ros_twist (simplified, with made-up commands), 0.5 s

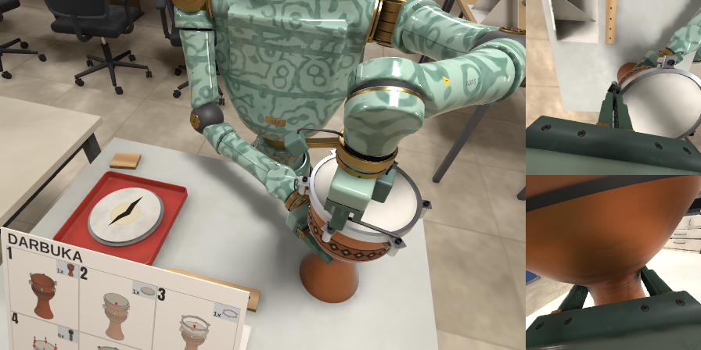R 487 220 130, 63 77 -10, 78 -63 0, 82. L 579 175 336, 0 0 -100, -98 18 0, 4. Base. Camera 895 109 732, -68 -12 -72, -23 97 5

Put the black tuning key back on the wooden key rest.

right_twist: {linear: {x: 0.000, y: 0.000, z: 0.000}, angular: {x: 0.00, y: 0.00, z: 0.00}}
right_gripper: {position: 0.072}
left_twist: {linear: {x: 0.001, y: 0.000, z: 0.004}, angular: {x: 0.00, y: 0.00, z: -0.33}}
left_gripper: {position: 0.000}
cmd_vel: {linear: {x: 0.000, y: 0.000}, angular: {z: 0.000}}
